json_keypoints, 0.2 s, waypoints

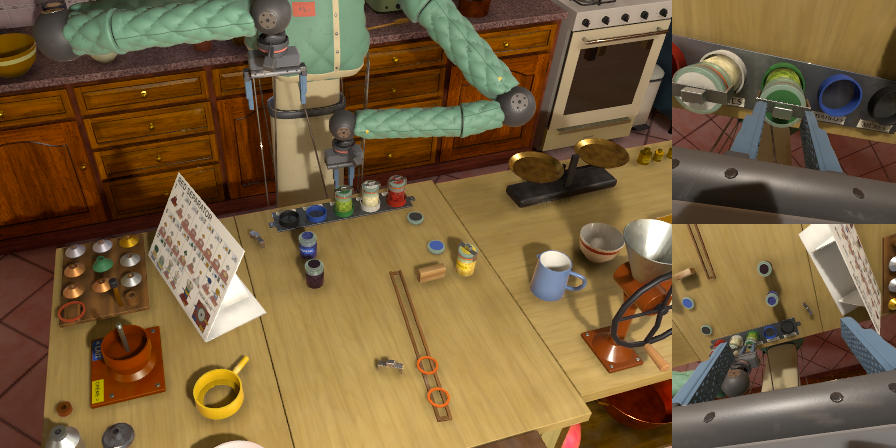R 613 -192 578, 0 0 -100, 0 -100 0, 110. L 360 26 124, 0 0 -100, 3 -100 0, 35. Base. Camera 1899 -335 1297, -74 16 -65, 22 98 0
{"right": {"points": [612.9, -192.0, 698.0, 612.7, -127.1, 578.0, 612.7, -257.1, 578.1]}, "left": {"points": [360.5, 26.2, 243.6, 361.1, -1.4, 123.6, 359.3, 53.9, 123.6]}, "base": [0.0, 0.0, 0.000]}

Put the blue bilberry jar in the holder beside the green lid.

{"right": {"points": [612.9, -191.5, 697.0, 612.7, -126.7, 576.9, 612.8, -256.7, 577.1]}, "left": {"points": [368.2, 14.2, 273.6, 359.4, -32.6, 153.6, 376.2, 61.3, 153.7]}}
